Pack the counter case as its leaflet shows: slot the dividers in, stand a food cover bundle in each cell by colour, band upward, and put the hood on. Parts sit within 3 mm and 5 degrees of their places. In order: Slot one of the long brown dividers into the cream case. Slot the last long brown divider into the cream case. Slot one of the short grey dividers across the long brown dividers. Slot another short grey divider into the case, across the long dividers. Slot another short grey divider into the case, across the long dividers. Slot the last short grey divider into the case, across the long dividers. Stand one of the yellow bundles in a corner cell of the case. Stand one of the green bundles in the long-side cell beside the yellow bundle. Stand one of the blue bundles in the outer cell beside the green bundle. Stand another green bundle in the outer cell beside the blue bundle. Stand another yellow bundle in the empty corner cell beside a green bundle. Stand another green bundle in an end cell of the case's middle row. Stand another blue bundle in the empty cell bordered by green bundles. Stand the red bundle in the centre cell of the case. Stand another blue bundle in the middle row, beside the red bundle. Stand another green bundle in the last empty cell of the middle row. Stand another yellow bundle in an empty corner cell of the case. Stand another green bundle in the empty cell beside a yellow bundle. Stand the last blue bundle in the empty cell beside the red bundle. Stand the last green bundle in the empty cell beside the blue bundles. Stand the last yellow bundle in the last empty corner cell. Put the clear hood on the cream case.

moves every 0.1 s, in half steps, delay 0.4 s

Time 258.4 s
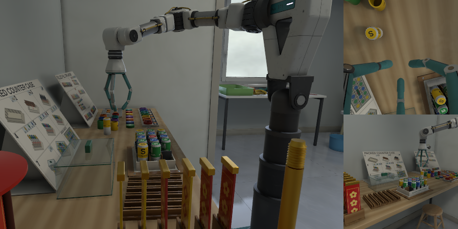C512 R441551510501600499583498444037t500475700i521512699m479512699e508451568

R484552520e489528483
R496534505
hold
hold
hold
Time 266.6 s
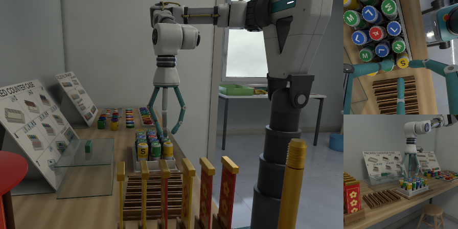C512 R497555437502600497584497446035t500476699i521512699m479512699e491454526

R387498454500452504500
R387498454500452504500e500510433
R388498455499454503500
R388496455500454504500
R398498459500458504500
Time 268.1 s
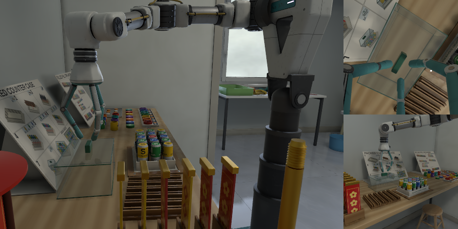C512 R444554416501600500598499518036t500475699i522512699m479512699e492459492

R502534503t500504499i495497499m506497499e503518493
R502546503t500501500i499500500m501499500e505524492
R503544501t500501500i498499500m502499500
R503528498t500505499i493496498m507496498
R503514498t500499500i500500501m501500500
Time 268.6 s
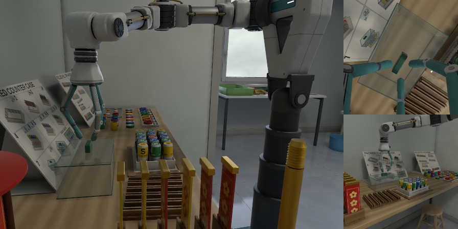C512 R444554416500600500598500519036t500475699i522512699m479512699e492460493

Rt500504500i495497499m505497499
R503500501t500497502i504502502m495503502
Rt500499501
hold
Ri502501500m498501500
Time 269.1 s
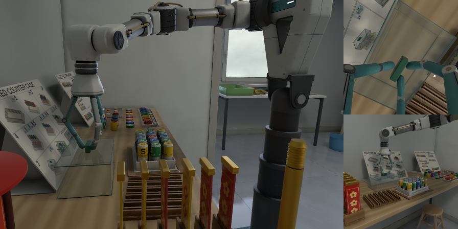C512 R444562417500600500598500519024t500480698i516509698m485509698e492463491

Rt500503500i497498500m503498500
Rt500509500i492495500m508495500
Ri494496500m506496500
Rt500506498i492496497m508495497
Rt500513495i484490493m516490493
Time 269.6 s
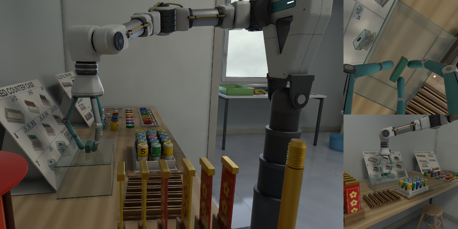C512 R444562417500600500598500519032t500478700i519511700m481511700e492463491

Rt500521491i475485488m525485488
R502492499t500522491i480485490m521485490
R502472499t500524491i485485492m515485492
R504446500t500523492i486484492m514484492
R506406501t500521492i486483492m514483492
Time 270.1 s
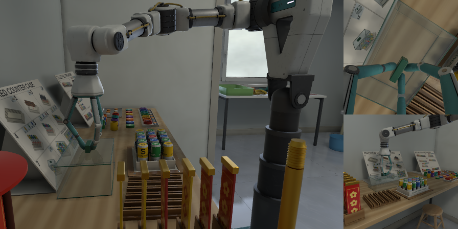C512 R444562417500600500598500519011t500485699i507507697m493507697e492463491

R513376506i487482492m514482492e492430524
R531368523i481486490m519485490e490422551
R555380545e491420582
R583416570
R601448587
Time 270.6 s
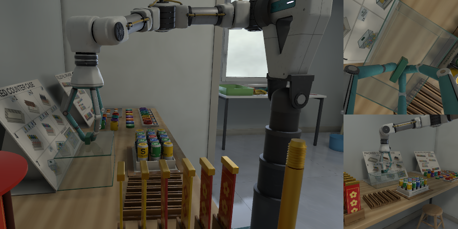C512 R444554417500600500598500519008t500485698i505506697m495506697e492460493

R612476597e505466630
R617490601
R620496601
R619498600
R611500592e524494604
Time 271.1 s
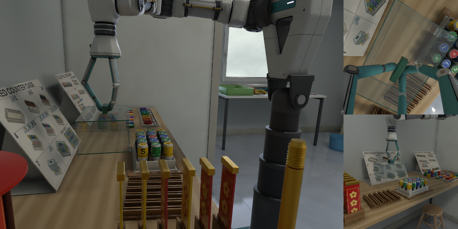C512 R456535428499600500598501519007t500485698i505506697m496506697e490446510

R599502581e524498589
R578508562e520502568
R556514543e514508548
R532512524e508508528
Re504506514
